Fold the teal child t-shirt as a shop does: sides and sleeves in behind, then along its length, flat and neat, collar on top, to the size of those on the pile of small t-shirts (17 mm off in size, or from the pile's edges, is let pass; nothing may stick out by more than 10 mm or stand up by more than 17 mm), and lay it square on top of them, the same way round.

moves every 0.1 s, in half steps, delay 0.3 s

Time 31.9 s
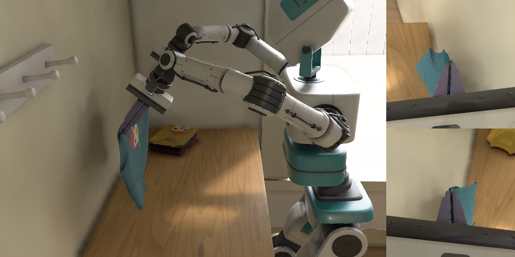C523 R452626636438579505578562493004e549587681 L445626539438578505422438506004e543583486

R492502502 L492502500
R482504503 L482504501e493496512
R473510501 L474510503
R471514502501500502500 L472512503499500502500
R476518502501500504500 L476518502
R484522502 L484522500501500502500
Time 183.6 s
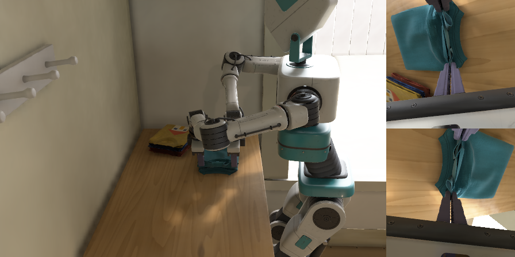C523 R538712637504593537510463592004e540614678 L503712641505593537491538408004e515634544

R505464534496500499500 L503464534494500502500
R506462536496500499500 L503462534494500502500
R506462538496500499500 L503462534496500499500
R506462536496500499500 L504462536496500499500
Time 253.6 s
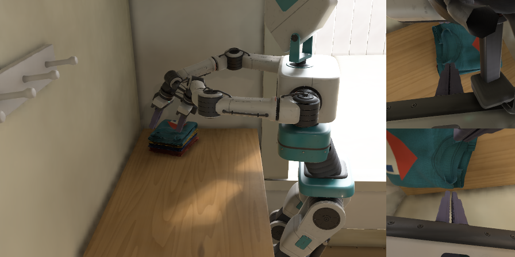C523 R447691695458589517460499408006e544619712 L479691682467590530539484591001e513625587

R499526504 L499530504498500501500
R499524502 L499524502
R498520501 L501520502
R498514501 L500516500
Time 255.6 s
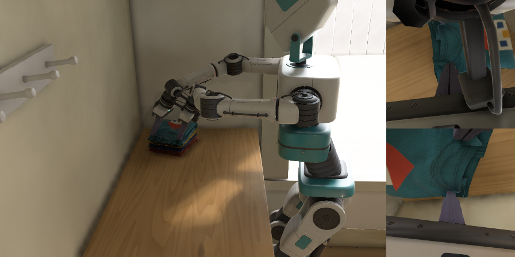C523 R447701696458589518460499408000e543625712 L478701683464590526539489591001e515629592

hold
hold
hold
hold
hold
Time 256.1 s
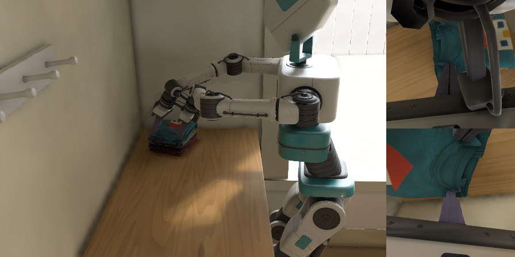C523 R447701696458589518460499408000e543624712 L478701683464590526539489591001e515629592

R501506496 L498504494
R500506494
R500506492 L496504493
R500506492 L498504492
R500504492 L498504492
R500504492 L498504492
L498504492
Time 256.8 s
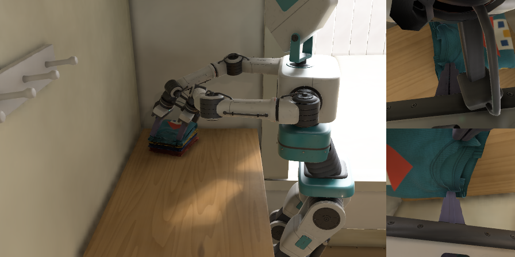C523 R447701695458589518460499408000e543625711 L478701682464590526539489591001e514629591

R500506494 L496502493
L497502495
hold
hold
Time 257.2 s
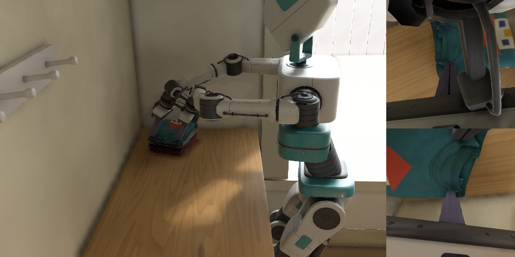C523 R447701695458589518460499408000e543625711 L478701681464590526539489591001e514629590

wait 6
R501502496 L500500500
R501498498 L500496500
R499494498 L500492500
R499488498 L500488500
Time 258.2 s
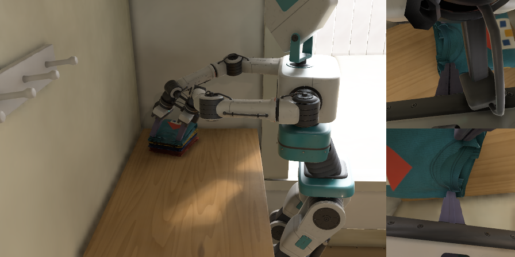C523 R447701694458589518460499408000e543625710 L478701681464590526539489591001e514629590

R500484500 L500484500
R500484500 L500482500
R500488500 L501488502
hold
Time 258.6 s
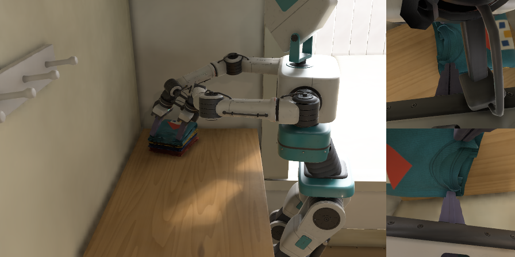C523 R447699694458589517460499408000e543624711 L478699681464590526539489591001e514628590

hold
hold
R502498499499500498540 L499496498502500501540
R501494498499500498540 L499492496503500503540
R502488493499500498540 L497488495503498505540
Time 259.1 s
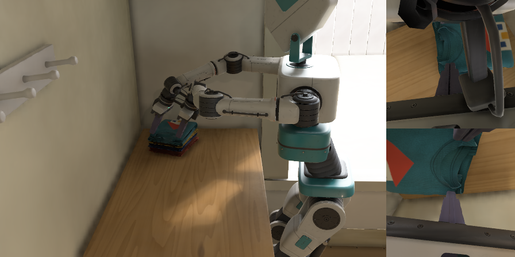C523 R447697694458589517460499408000e543622711 L478697681464590526539489591001e514627590

R506484492499500498540 L497486495505498505540
R506480490499500498531 L497482495506500507539
R506478490499500498500 L496480493506500509500
R506482490 L496482493506498507500
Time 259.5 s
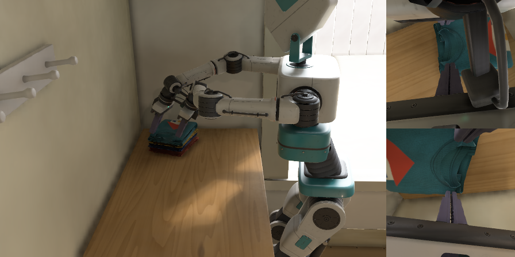C523 R447696693459590517460499408015e543622711 L478695680462588527539489591007e513626588

R504486493499500498500 L498484494503498505500
R503490495 L499490496503500503500
R501494498 L499494496502500501500
R501498498499500498500 L498498499501500502500
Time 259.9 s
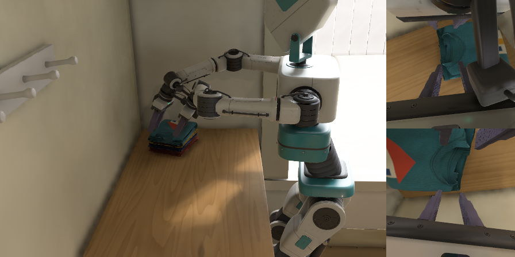C523 R449692691460590516460499408046e543619711 L477691679457585531539486591046e512624583

hold
R500500500
hold
R500500500500500500493 L502500499500500500493
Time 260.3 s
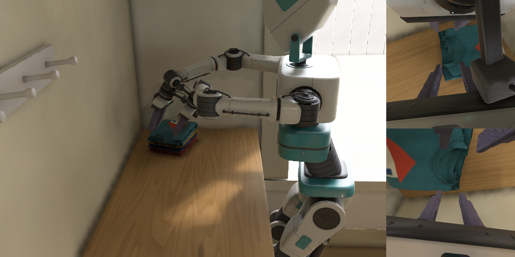C523 R449690690461591516460499408046e543618710 L477690678455583532539486591046e512623582

R498502501 L502502501
R495504503501500502500 L502504501498500499500
R490508509501500504500 L505510503496500499500
R487512512501500504493 L505512505494500500493
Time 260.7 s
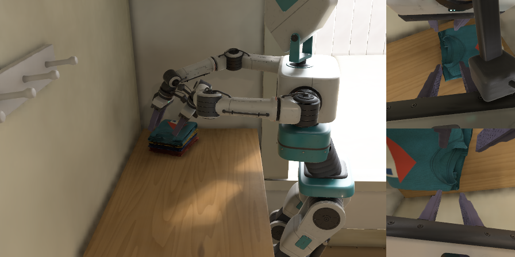C523 R449690690462591516460499408046e543618710 L477690678455583532539486591046e512623582

R485516512501500504500 L505516505492500500500
R487520512502500506493 L505520505491500498493
R488520509502500506500 L505522505491500498500
R490520509503500503493 L505520503491500498493
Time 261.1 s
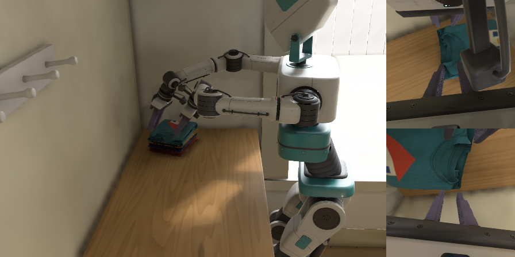C523 R447692692459590517460499408032e543620710 L478692679456585529539489591032e512623584

R493522506503500503500 L505520503
R497522503501500502493 L503520503496500499493
R497518503 L501518502
R498516501501500502497 L501516502498500501497
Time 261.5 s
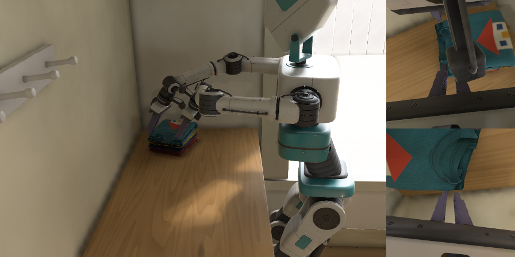C523 R444697694457588518460499408018e542623709 L479697680457587523539495592018e514625590

R500512500 L500512500498500501500
R500508500500500500497 L500508500498500501497
R500506500
hold
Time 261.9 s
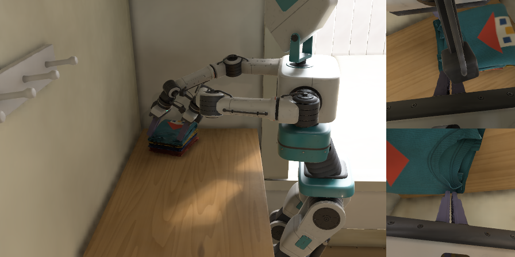C523 R444701695456588518460499408005e542625709 L479700680457588522539496592005e514627592

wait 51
R499504498 L499502498
R499504496
R498504494 L499502496
R498504494 L498502494
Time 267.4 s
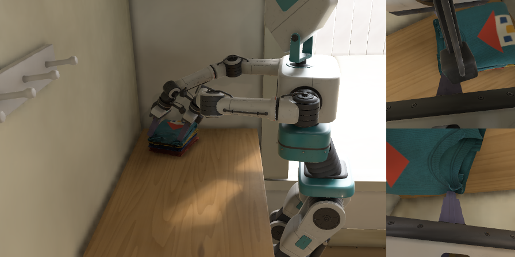C523 R444701695455588519460499408000e542626709 L479701680457588521539497592000e515627592

R498504492 L498502492
R499504490 L498502492
R499504490 L498500494
R498504492 L498500494
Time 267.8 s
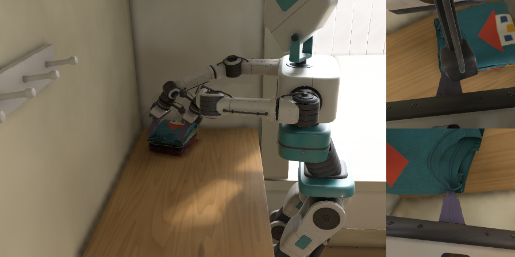C523 R443701694456588519460499408000e542626708 L479701679457588521539497592000e514627592

R498504494
hold
hold
hold
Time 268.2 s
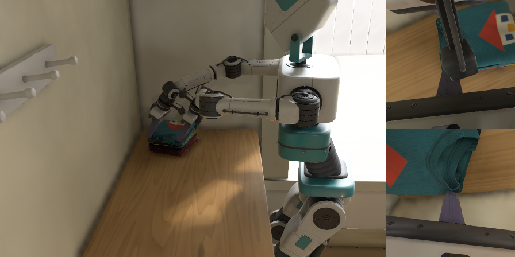C523 R443701693456588519460499408000e542626707 L479701678457588521539497592000e514627590

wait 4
R501500498 L500498500
R502498499 L500496500
R502494499 L500492500
R500488500 L500488500
R500484500 L500484500
R500484500 L500484500
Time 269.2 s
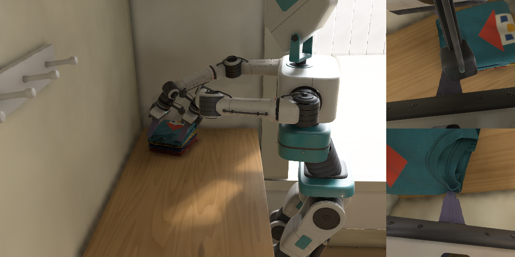C523 R443701693456588519460499408000e542626707 L479701678457588521539497592000e514627590

R500490500 L500490500
hold
hold
R501496498500500500540 L498496501502500499540
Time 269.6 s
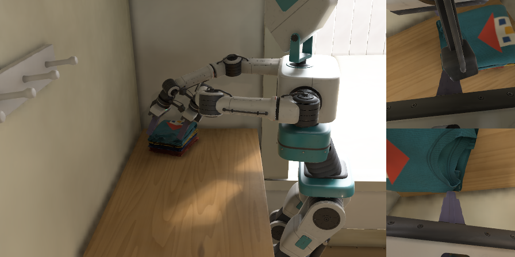C523 R443698693456588518460499408000e542624707 L479698678457588521539497592000e514625590

R505492497499500498500 L496492501502500501500
R509488495499500496500 L496488501505500503500
R512484497499500496500 L496484499505500503500
R515480494497500497500 L494480500505500505500
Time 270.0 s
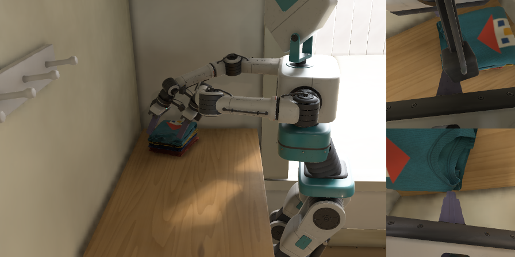C523 R444697693456588518460499408000e542624708 L479697678457587522539496592000e514625589

R517480493497500495500 L494480502507500504500
R514482496498500494500 L496482501507500504500
R509484495 L494486500505500503500
R507490496499500496500 L496490499502500501500
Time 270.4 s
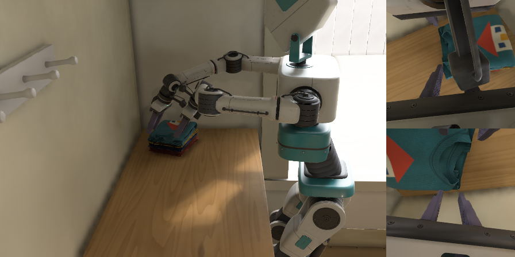C523 R446693691458589517460499408040e543621709 L478693678454585525539494592040e513623587

R506494498 L498492501502500501500
hold
hold
R500500500
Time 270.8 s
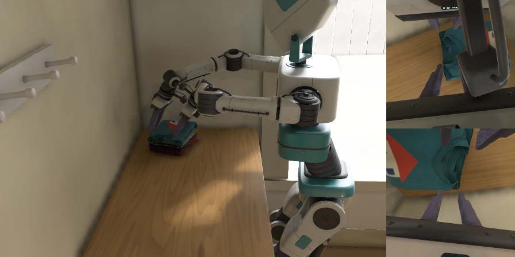C523 R448690691461591516460499408040e543619710 L477690678453583528539491592040e513622585

hold
R500500500500500500493
R504500499 L503500497502500501500
R510502499499500498500 L511498493
R516504500497500495493e505492509 L517496487505498503500
R521504501496500493493 L523496485507498502500
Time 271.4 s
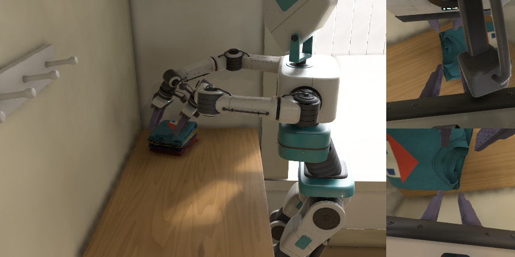C523 R449690691461591516460499408040e543619710 L477690678452583529539491592040e513622584

R523508500498500492493 L528496480509498504500
R524512498495498491493 L531494477509500504500
R526514497495500491493 L531492477509500504500
R526518497498500492493 L532492479510498506500
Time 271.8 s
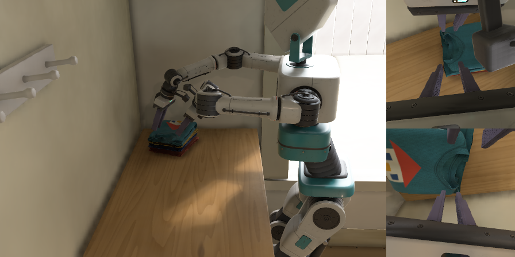C523 R453691691465593514460499408023e544617712 L481689675450581532539487591040e512621580

R522522496498500492494 L534494478510498506500
R518524497496500493496 L534496478511498503500
R512524497497500495497 L531496477509498504500
R506524498499500496497 L530494480509498504500
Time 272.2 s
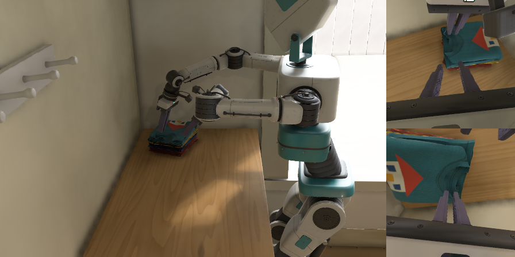C523 R458694690471595512461499408010e545618714 L489687670447576538538481590040e511622573

R501522498 L526494483507498504500
R499518498 L519496487505500503500
R500512500 L514498492504500501500
R501508502499500498500 L509500494
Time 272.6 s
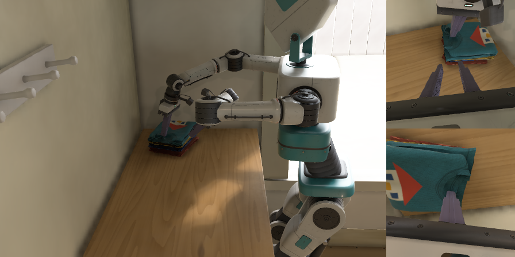C523 R461700689474596510460499408000e545621715 L495686665444571543538476589040e511623567

hold
R500502500
hold
hold
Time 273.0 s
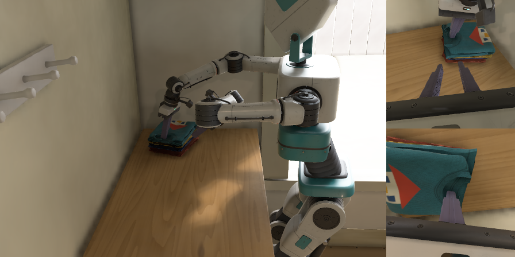C523 R460702689475596510460499408000e544623714 L498685663443569545538474589040e511624564

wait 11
R500502500
R498504501
R498506501
R498506501
L500500500
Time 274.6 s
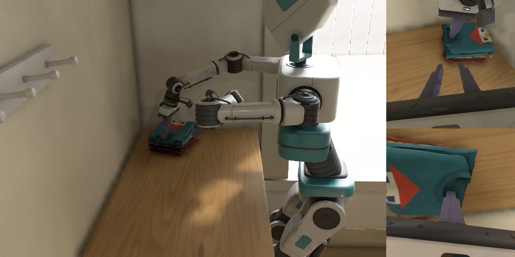C523 R460702689475596510460499408000e544623714 L498685663443569545538474589040e511624564

hold
R498506499
R497506497
R497506495
R496506493
R495504491
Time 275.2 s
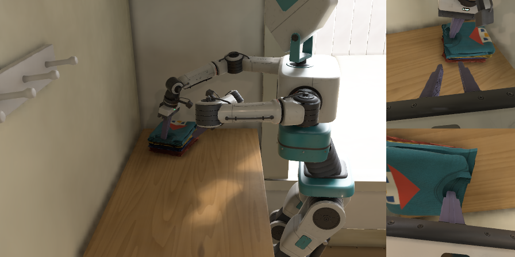C523 R460703689475596510460499408000e544623713 L498685663443569545538474589040e511624564

R497506490
R497506490
R497506490
R498506492
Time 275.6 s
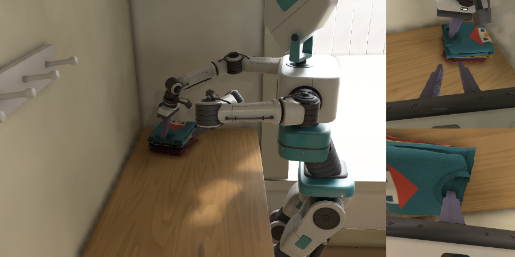C523 R460703689475596510460500408000e543623712 L498685663443569545538474589040e511624564

hold
hold
R499502496
R499496498
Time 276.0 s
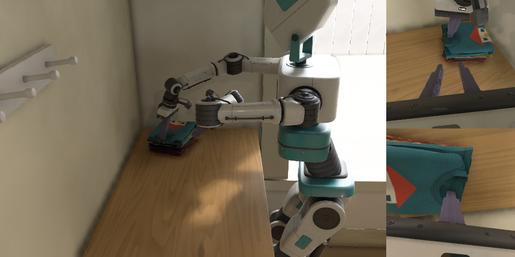C523 R459703688475596511460500408000e543624711 L498685663443569545538474589040e511624564

R501490498
R500482500
R499474502501500502500
R495472503501500504500
R487472506502500506500
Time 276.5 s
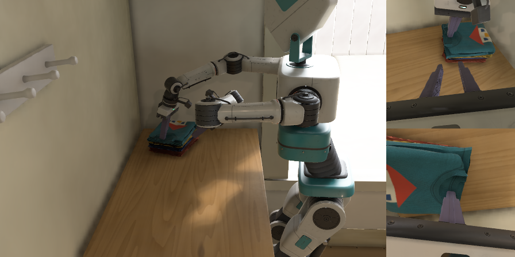C523 R459701687475596510461500408000e543623711 L498685663443569545538474589040e511624564

R477474506503500510500
R469480508505500511500
R463488508505500511500
R461494509505500511500
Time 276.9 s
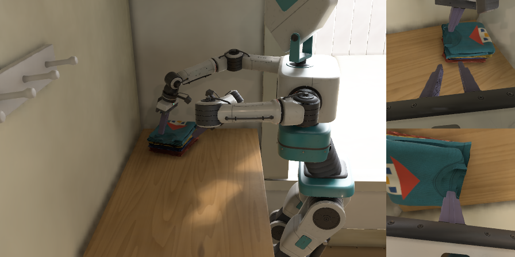C523 R457695688471595511461499408000e544620712 L498685663443569545538474589040e511624564

R465500509505500509500
R474502505502500508500
R484502502
R492500502501500502500
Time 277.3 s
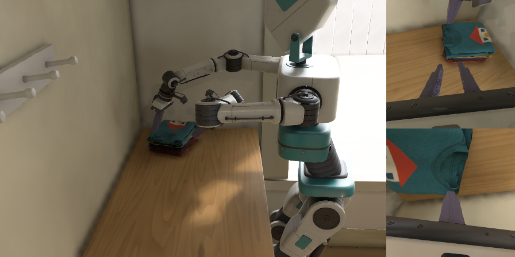C523 R449693690464592515461499408000e543620709 L498685663443569545538474589040e511624564

hold
hold
hold
hold
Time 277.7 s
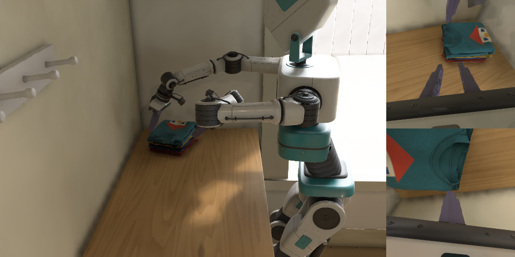C523 R446693691462591515461499408000e542621707 L498685663443569545538474589040e511624564

R499510498
R499520496
R501526496
R507524494499500498500
R512518491499500496500
R516512490498500494500
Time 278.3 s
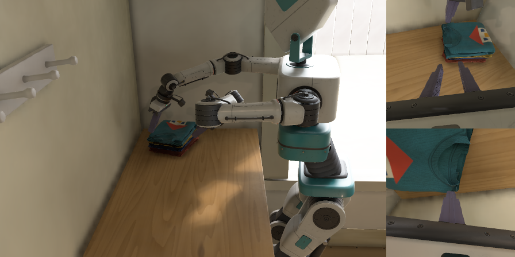C523 R446695690462591515461499408000e542622706 L498685663443569545538474589040e511624564

R516512491
R513514494499500498500
R508514498499500498500
R504510499
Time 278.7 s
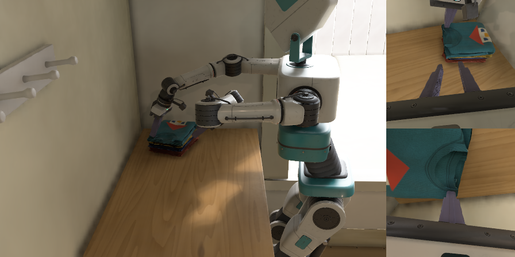C523 R448699689464592515460499408000e541624706 L498685663443569545538474589040e511624564

R504506499499500498500
R502506499
hold
R502504499
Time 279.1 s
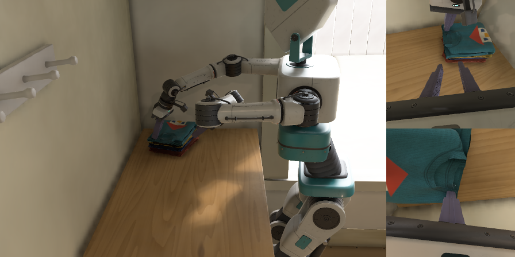C523 R450701688465592514460499408000e542625707 L498685663443569545538474589040e511624564

R502498499
R502490499
R506480498497500497500
R510470497497500495500
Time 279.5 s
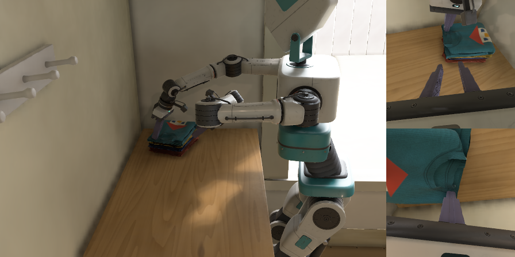C523 R450702688465593514460499408000e542625707 L498685663443569545538474589040e511624564

R518468491496500493500
R531472485495500489500
R545480482494500485500
R552486478494500485500
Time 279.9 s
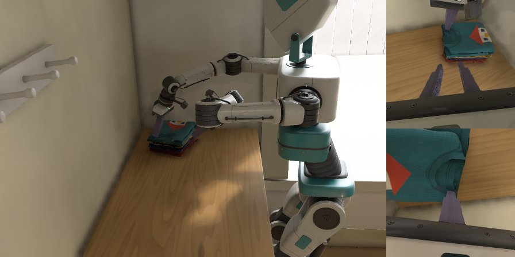C523 R452698688467594513460499408000e542623708 L498685663443569545538474589040e511624564

R556494477493500483500
R558502476493498483500
R550508478494500485500
R541514483495500489500
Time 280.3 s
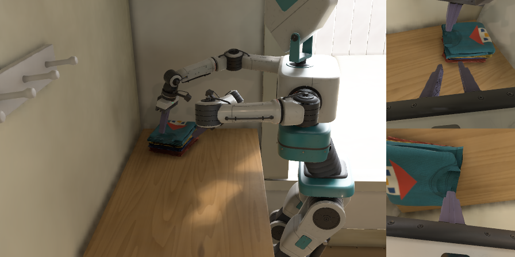C523 R461693683476597509460499408000e543619711 L498685663443569545538474589040e511624564

R526522489498500492500
R511526495498500494500
R502526499
R497524503
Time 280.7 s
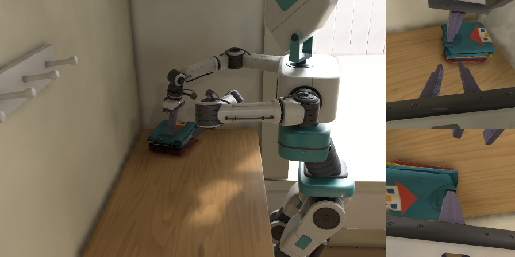C523 R472694679487599505461499408000e545618714 L498685663443569545538474589040e511624564

R494520502
R494518502
R496512501
R498508501
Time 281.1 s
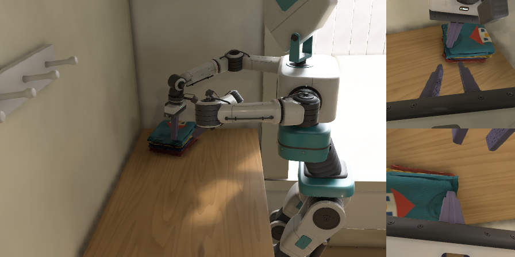C523 R473700678489599504461499408000e544621714 L498685663443569545538474589040e511624564

hold
hold
hold
hold
